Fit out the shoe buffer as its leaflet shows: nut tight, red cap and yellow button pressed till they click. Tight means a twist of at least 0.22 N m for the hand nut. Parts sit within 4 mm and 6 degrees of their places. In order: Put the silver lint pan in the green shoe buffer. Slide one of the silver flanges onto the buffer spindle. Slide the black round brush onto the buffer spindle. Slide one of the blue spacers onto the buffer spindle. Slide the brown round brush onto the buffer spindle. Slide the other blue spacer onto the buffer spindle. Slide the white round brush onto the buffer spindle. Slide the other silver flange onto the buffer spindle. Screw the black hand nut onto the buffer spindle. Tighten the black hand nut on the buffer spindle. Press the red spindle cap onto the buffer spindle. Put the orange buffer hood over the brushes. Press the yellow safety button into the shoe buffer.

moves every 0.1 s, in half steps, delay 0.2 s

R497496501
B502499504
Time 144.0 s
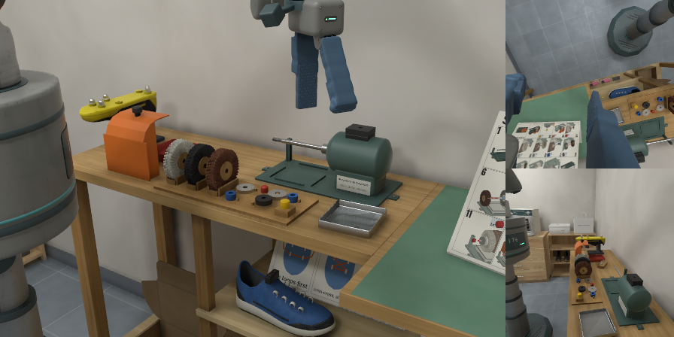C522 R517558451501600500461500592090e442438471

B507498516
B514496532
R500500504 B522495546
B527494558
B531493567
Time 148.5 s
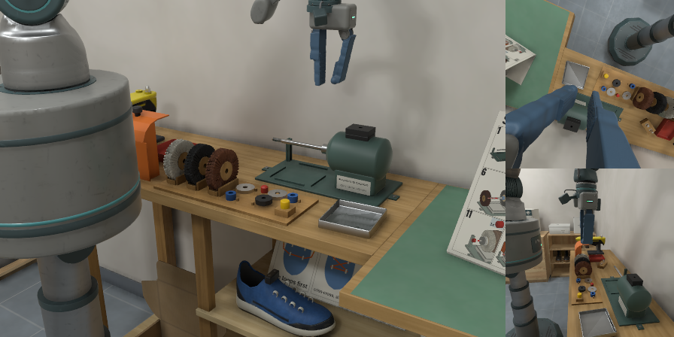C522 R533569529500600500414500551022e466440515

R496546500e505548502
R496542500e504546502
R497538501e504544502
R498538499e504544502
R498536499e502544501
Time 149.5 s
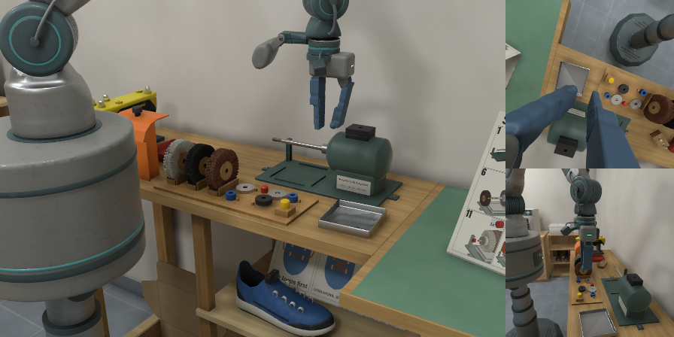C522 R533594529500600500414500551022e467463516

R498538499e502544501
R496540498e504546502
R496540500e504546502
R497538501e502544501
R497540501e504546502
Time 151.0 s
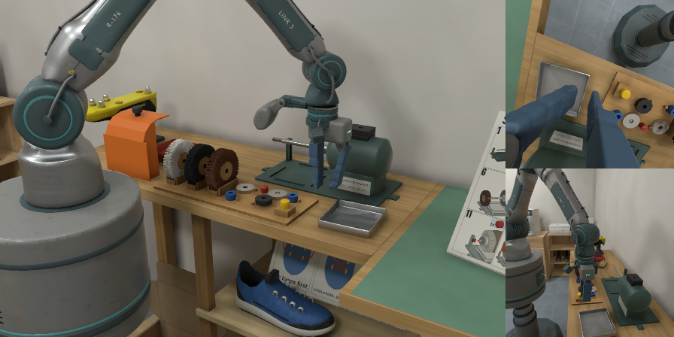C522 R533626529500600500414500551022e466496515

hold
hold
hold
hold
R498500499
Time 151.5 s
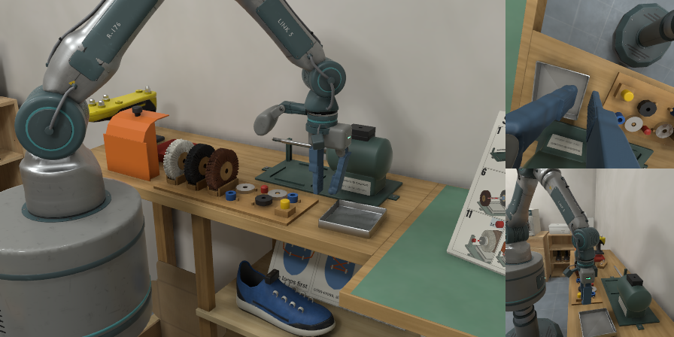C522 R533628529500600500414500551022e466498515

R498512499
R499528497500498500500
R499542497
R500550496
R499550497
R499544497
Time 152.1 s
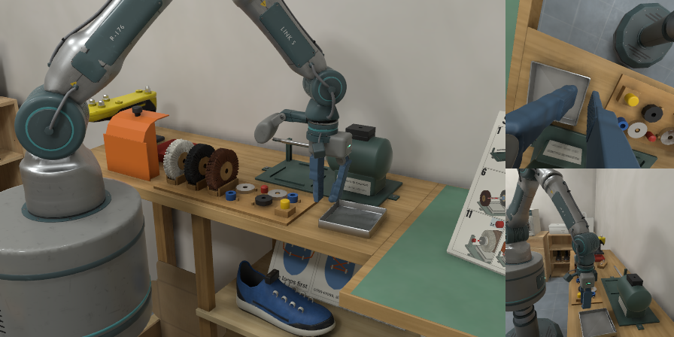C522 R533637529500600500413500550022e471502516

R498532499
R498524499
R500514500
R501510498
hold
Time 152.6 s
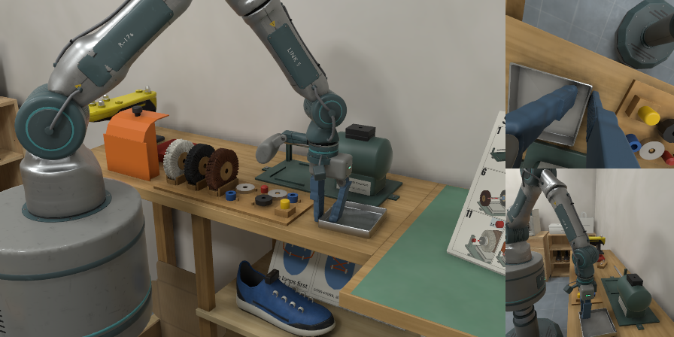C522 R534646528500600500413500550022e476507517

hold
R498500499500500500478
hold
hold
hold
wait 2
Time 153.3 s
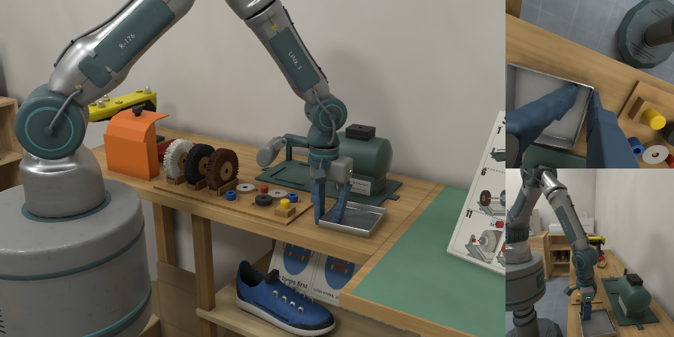C522 R534646528500600501413500550022e476508517

hold
hold
hold
hold
R498482499
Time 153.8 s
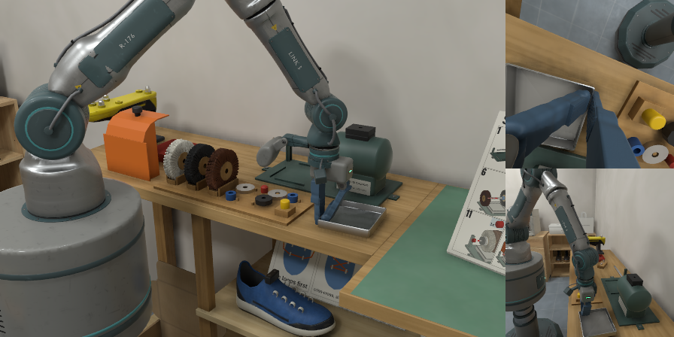C522 R534646528500600501413499550002e476508517

R496466498
R488454503
R474452510
R450452524
R429456537500502500500
R420460548502504501500
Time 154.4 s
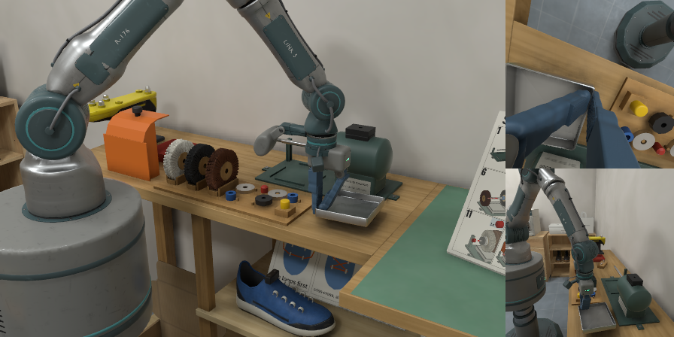C522 R530637530500600500413500550002e468500517

R419466556501504503500
R422472564501504503500
R425476570501504503500
R433480578501504503500
R441482583504504502500
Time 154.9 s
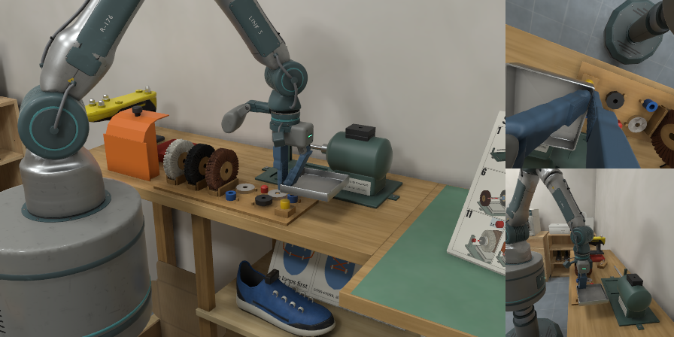C522 R508628546499600500415499553002e453490523

R453490591504504502500
R464496596502504501500
R482510599502504501500
R498520598
R515532585
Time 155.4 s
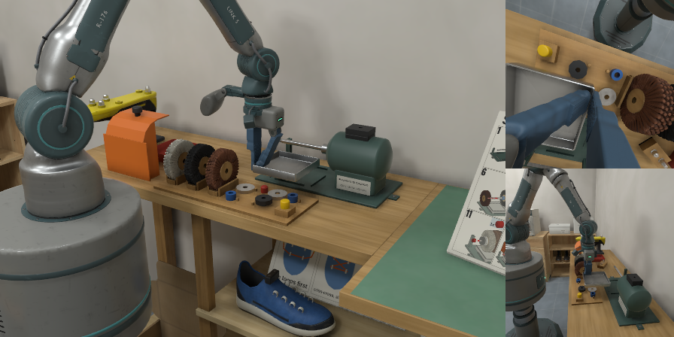C522 R497627568498600501417498556002e448491535

R526540570502502501500
R529536552
R530528542503500499500
R531518540
R533514543
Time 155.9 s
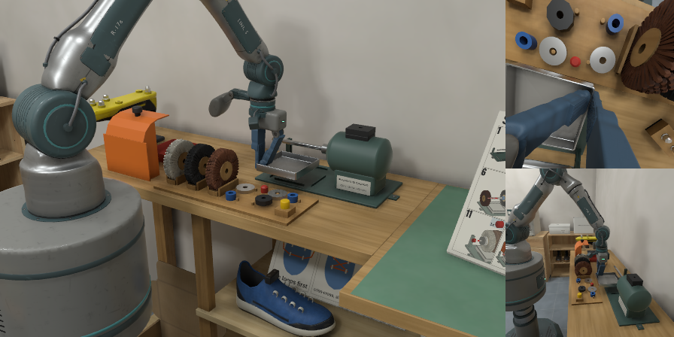C522 R503636587497600501418497557002e456502547

R529510539
R521506531
R511500516
R504498506
hold
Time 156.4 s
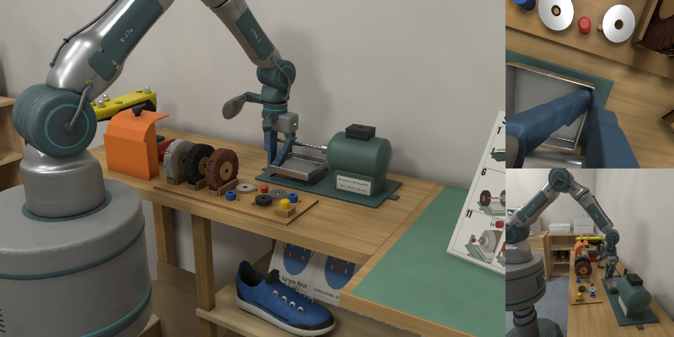C522 R510639597497600502418496557002e460509552

hold
hold
hold
R499496497
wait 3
R498500499498500504500
R497502501499500506500
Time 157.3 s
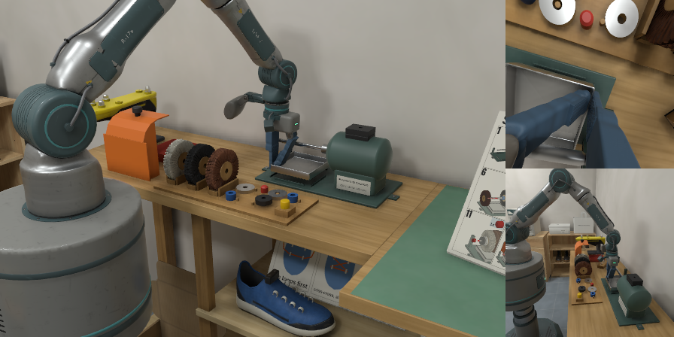C522 R510640597497600502418496557002e460509552

R497508501499500506500
R498510499499500502500
R500506500501500498500
R502502501
R504500502503500497500
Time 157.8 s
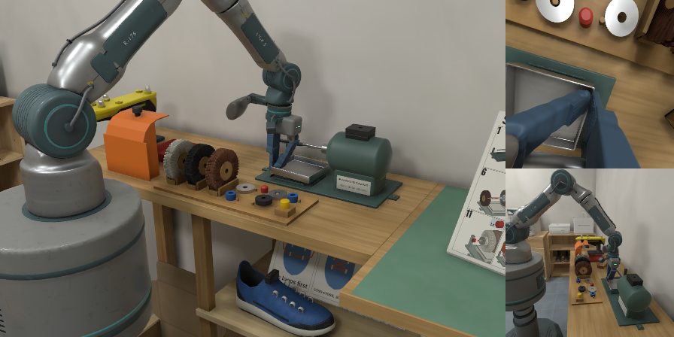C522 R510642597493600502418494557002e462511553

R504500500
hold
R500498500
hold
R500496500501500498500
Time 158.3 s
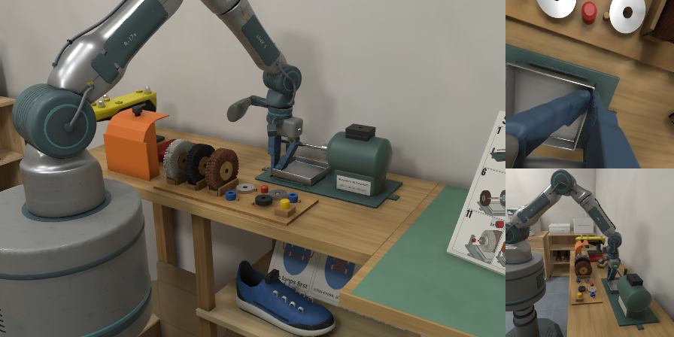C522 R511643597494600503418494557002e463512552

hold
hold
R500498500500500500510
R500498500500500500505
hold
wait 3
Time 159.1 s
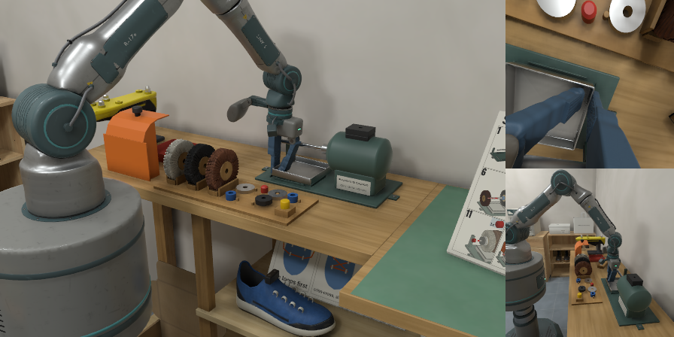C522 R511643598494600503418493557011e463512552

R496480500
R492464503
R486460498503498499500
R483468490504492500500
R479474482507482503500
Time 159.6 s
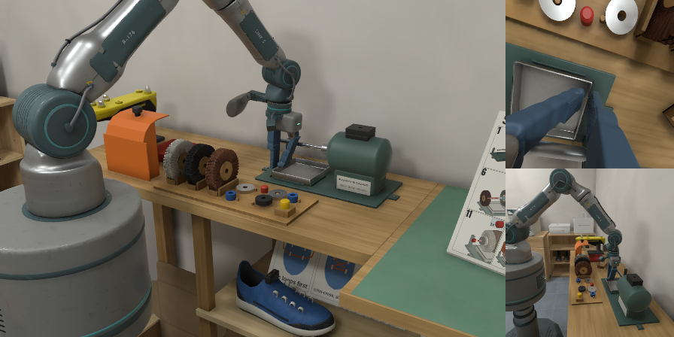C522 R510637597495600504417493556011e460508551

R476480476513472506540
R473484473519460506540
R472488470523450508540
R471488472525446509540
R471490472526444509524
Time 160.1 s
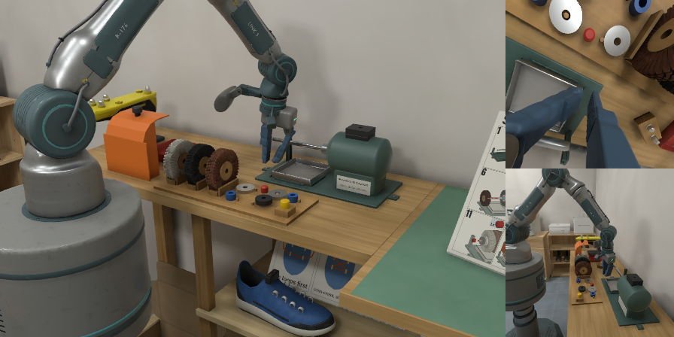C522 R504633592488598515405484528035e458502543

R472490470526444509500
R472492470527446508500
R470492469525446507500
R470492469525444509500
R471494467525444509500
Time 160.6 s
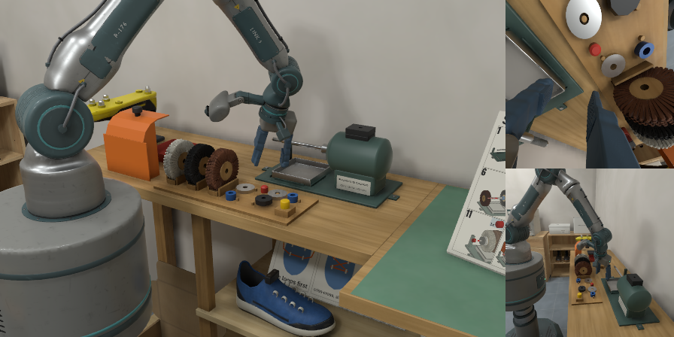C522 R497631584470591528406477473059e462501536

R472494468525444509500
R471494467525446509500
R471496467525446509500
R470498465523450508500
R471500466521456507500
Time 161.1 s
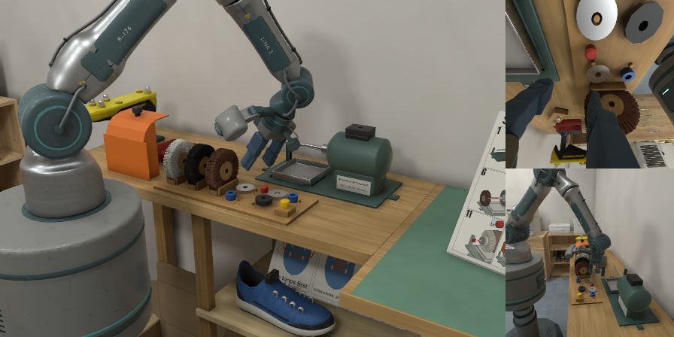C522 R490630575449582527435484426059e468504533

R472504468515468505500
R475508472510480502500
R484516482504490502500
R492520492
R496514498
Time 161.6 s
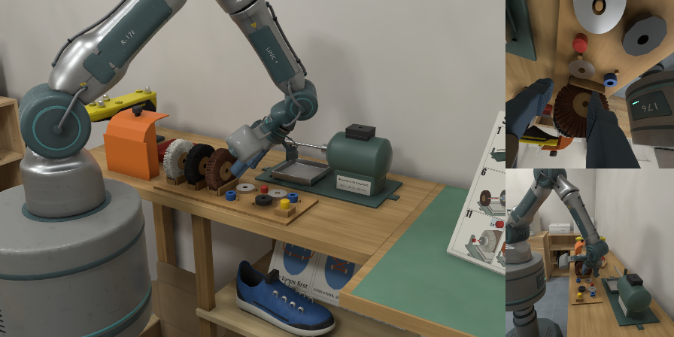C522 R484632568439576522458492410059e471507531

hold
hold
hold
R500512500
R502524501
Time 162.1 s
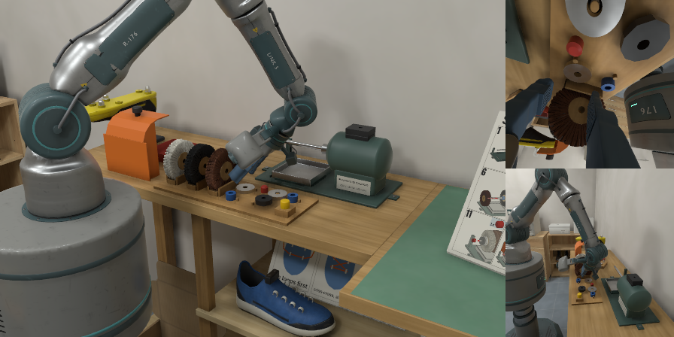C522 R483634568439576522458492410059e472508532

R501530503
R499526502
R499518502
R501510503
hold
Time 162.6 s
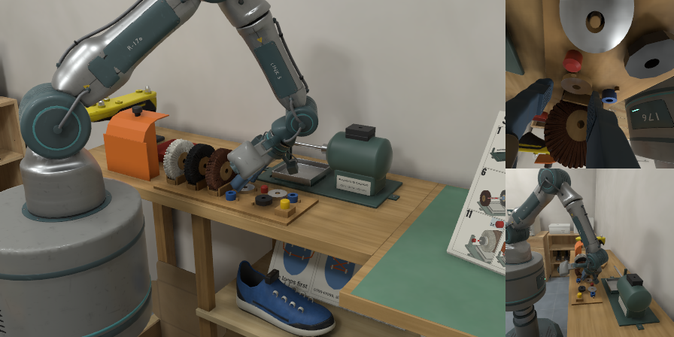C522 R484641568439576522458492410059e476513533

R497500501
R497498501498500499460
R497498501498498499460
R497498501500498500460
hold
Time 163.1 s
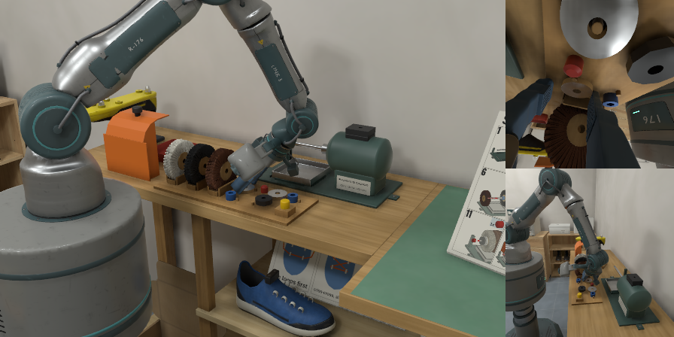C522 R485642568439577521458491410058e476514534

R496498498500502500460
R496498498500500500490
R496498498500500500490
R497498501498500499490
hold
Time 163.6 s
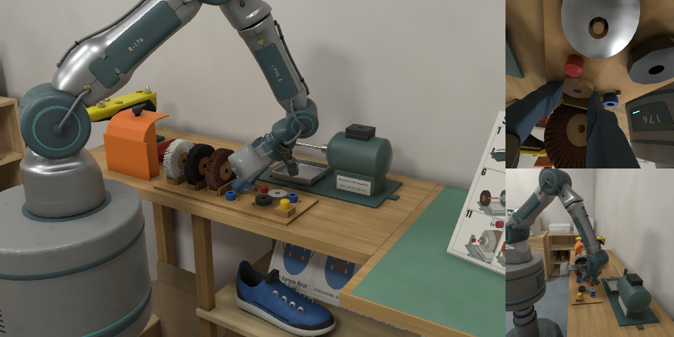C522 R485642568439576521458492410045e476514534

hold
hold
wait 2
R498482499
R498464499
R502450505497500492500
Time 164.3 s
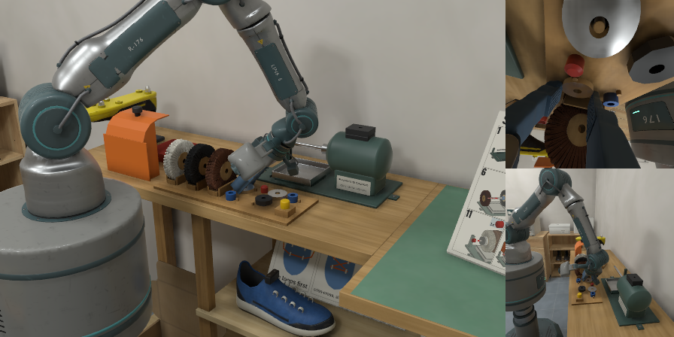C522 R485640569439577521458491410045e475513534

R509446510491500485500
R516444518481498474500
R522448525471498466500
R525454533467496457500
R526460535464496453500
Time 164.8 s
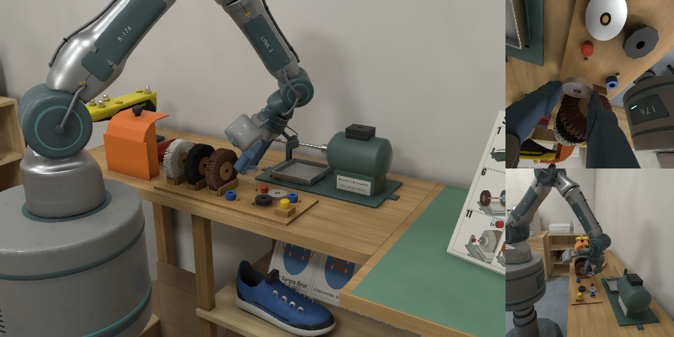C522 R489626573457590507456485411045e462501535

R525464542463496451500
R525468548463496449500
R523474552463496449500
R520480555463496449500
R514488557463496449500
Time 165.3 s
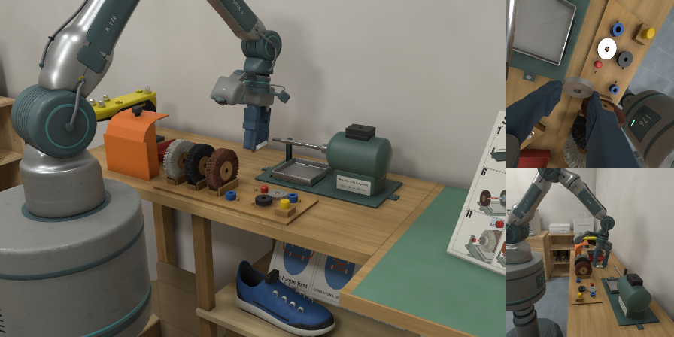C522 R496618585500596473450477417045e446496547

R512496558463496449500
R506504555463498449500
R503510554465498452500
R499518552468496458500
R496524549475496467500
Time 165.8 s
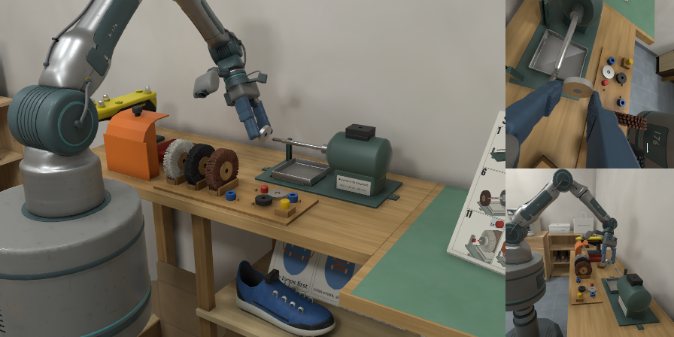C522 R498618599537576447441475423045e438509570

R496528538483498479500
R502526525491500490500
R510516507497500497500
R515506491
R511500490
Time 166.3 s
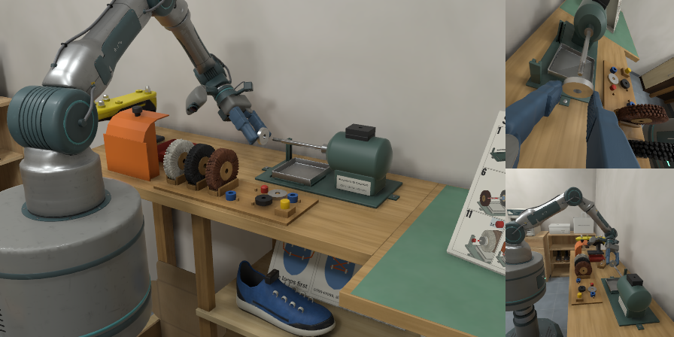C522 R498625609550560437437475426045e437525583

R505498493
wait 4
R500498496
hold
hold
hold
R508496491
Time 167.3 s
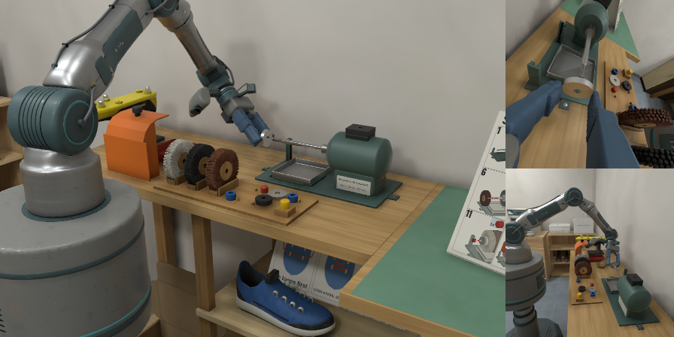C522 R500625607550560438437475426045e438524582

R514496484503500499500
R516496483
R512496488
R511496490
R510496491
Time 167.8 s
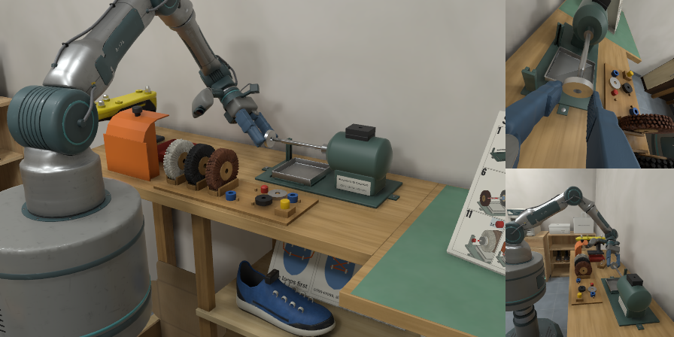C522 R503625605550561438437476426045e439523581

hold
R502498496
hold
hold
R515498487
R530496476
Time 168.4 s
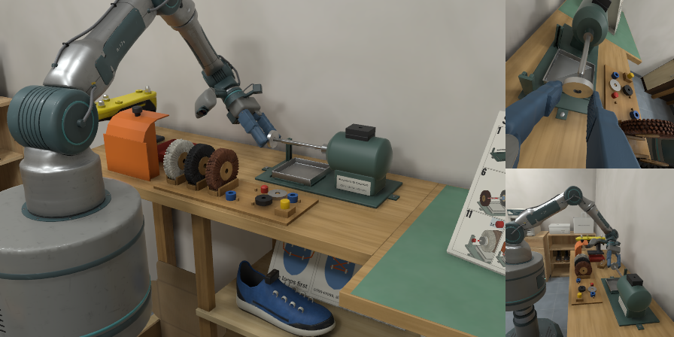C522 R504625604550561438437476426045e440523580

R543496467
R547498464
R550498461
R550498461
R550498461
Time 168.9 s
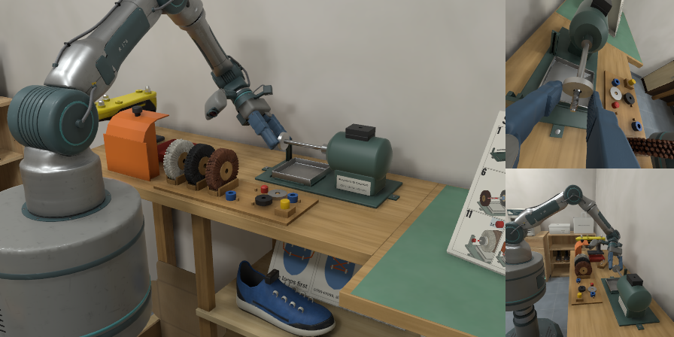C522 R515625596550561438437476426045e446522576

R550498461
R552498462
R549498463
R543498467
R536498472
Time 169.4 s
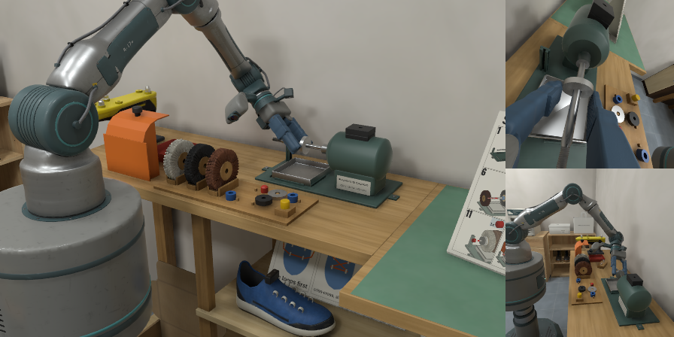C522 R528625588550561438437476426045e454522571

R524498480
R515498487500502500512
R506498492
R502498495500500500500
hold
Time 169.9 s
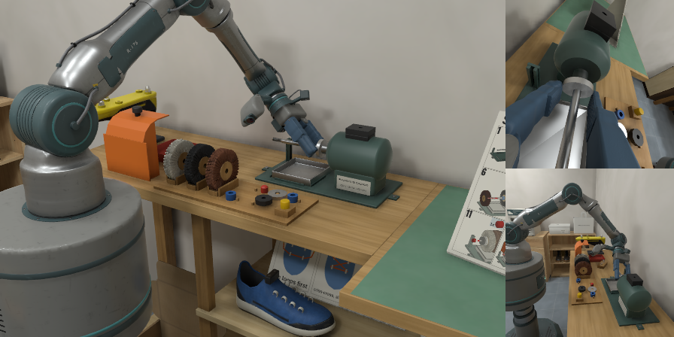C522 R535625582549561438437476426046e457522568

R498496499
hold
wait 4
R497498501
hold
hold
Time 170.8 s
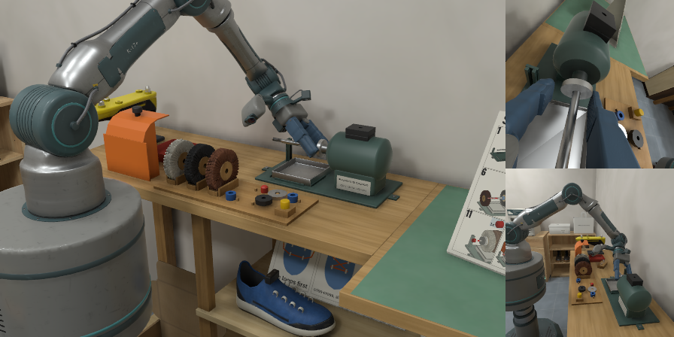C522 R535625582549561438437476426057e457522568

hold
R487486505
R473474512500502500500
R457466518504506500500
R447464520510514498500
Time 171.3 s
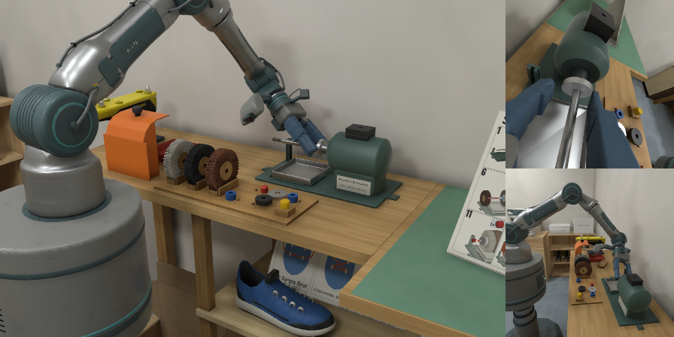C522 R533623584549561438437476426057e455521569

R440462517516524498500
R434466515523534497484
R431470509529544498500
R426474504534550497500
R425478502537550496500
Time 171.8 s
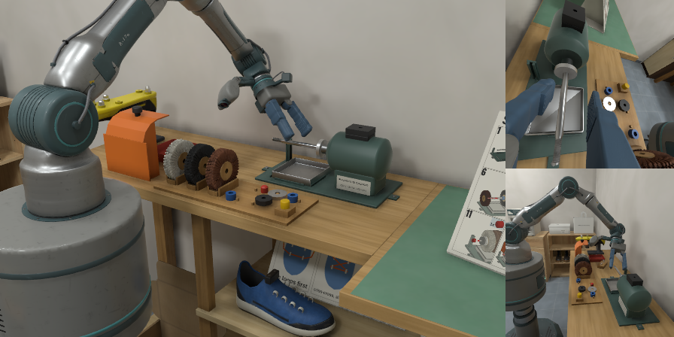C522 R515613589533572439417491445041e448512567

R423480501537550496500
R424482499536552498500
R424484499536552498500
R425486497536552498500
R425486496536550498500
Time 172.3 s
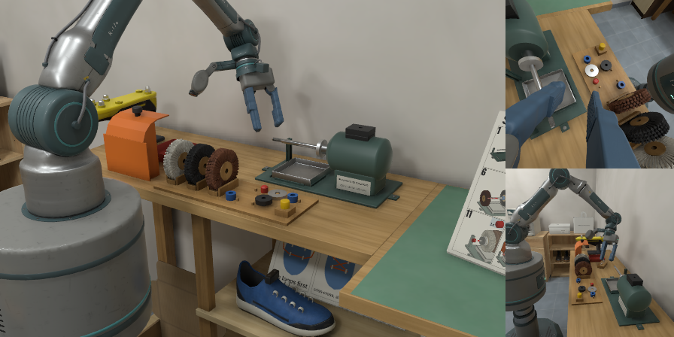C522 R497610589513588453402506483041e441499556

R425488496536550498500
R425490496537550496500
R424492493537552496500
R424494493534550497500
R427496492529542498500
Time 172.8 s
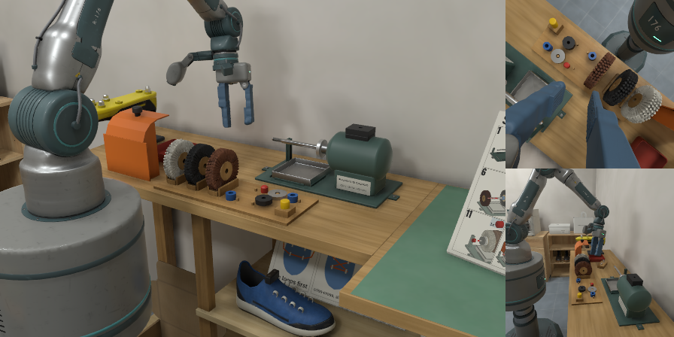C522 R477607588502598481405508531041e431486541

R429502493525534498500
R436510491518524499500
R449520493511514500500
R469526495
R486526496
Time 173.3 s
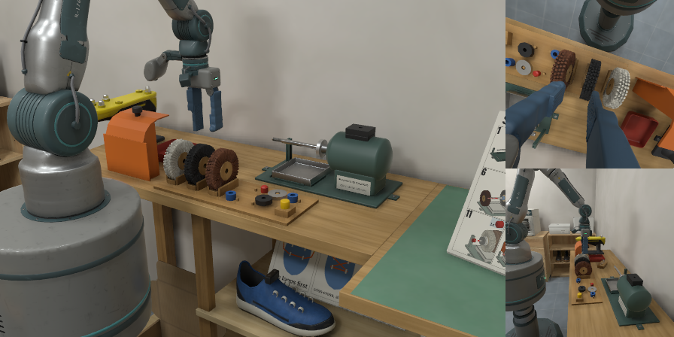C522 R459610587501600500418501558041e421479531

R495516498
R499504497502500501500
R499498497
hold
R498502499
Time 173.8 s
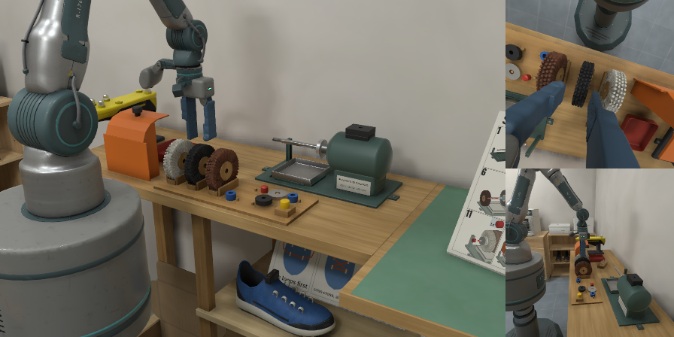C522 R458614586501600501418500558041e421480532

R499514497
R500528496
R502536496499500502500
R502536496
R502528496
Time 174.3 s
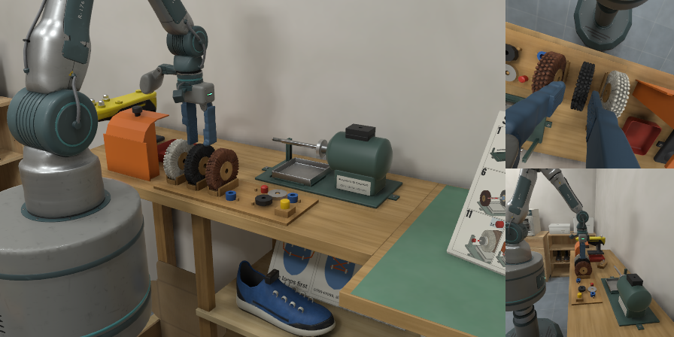C522 R458619586500600501418500558041e424482536

R502516495
hold
hold
hold
R499498497498500499460
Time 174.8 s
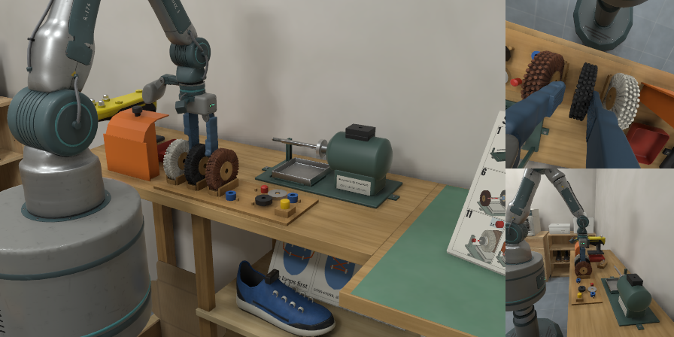C522 R459624586500600501418499558041e426484538

hold
hold
hold
hold
hold
hold
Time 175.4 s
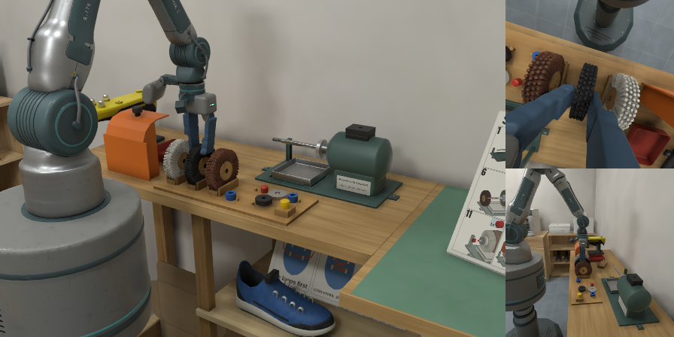C522 R459624585500600500418500558025e426484539

hold
R498482499
R500464500
R505454502
R514458508
R537470525
R560482542
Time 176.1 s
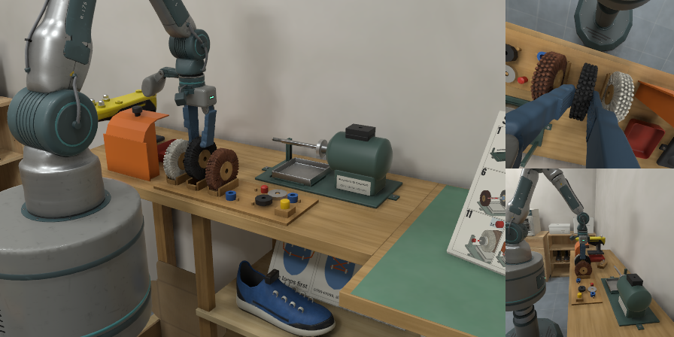C522 R460616586500600500418500557025e424481534

R581492555
R593496563
R598502565
R596504564
R590506559
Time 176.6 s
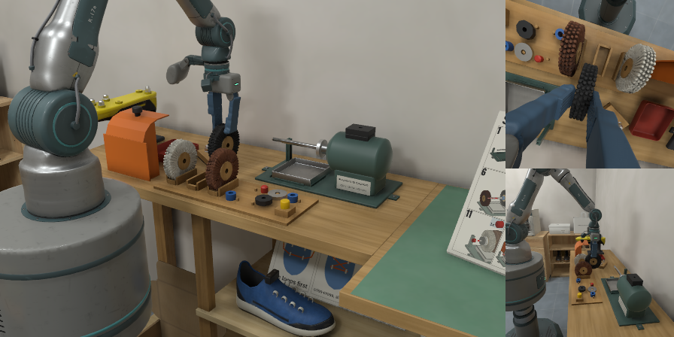C522 R482614601499600499418500557025e436490545

R577506554
R556504538
R535500524
R515498511
hold
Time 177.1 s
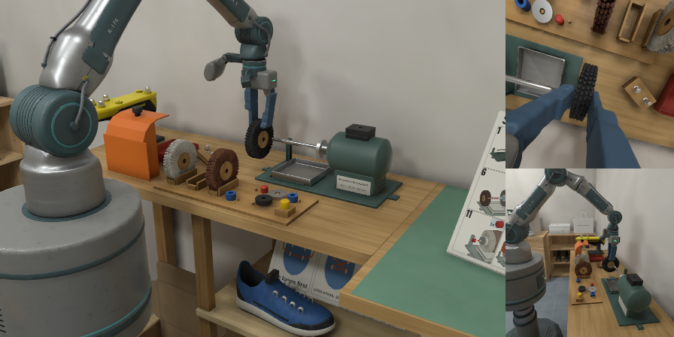C522 R499616613499600499418500557025e447500554

hold
R498496499
R501496498
R505494493503500499500
R511494490
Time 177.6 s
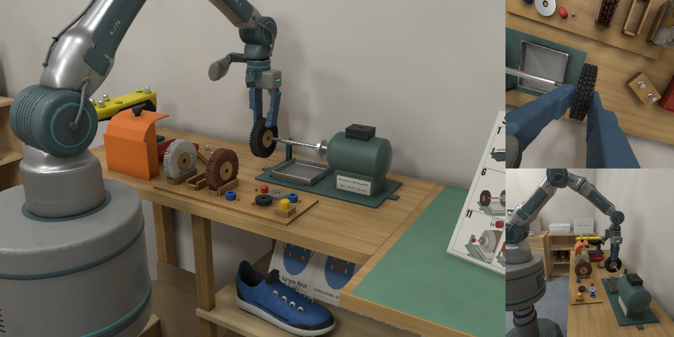C522 R501616614500600500418500557025e447501554

R512494488
R511496490
R510498491
R508498492
hold
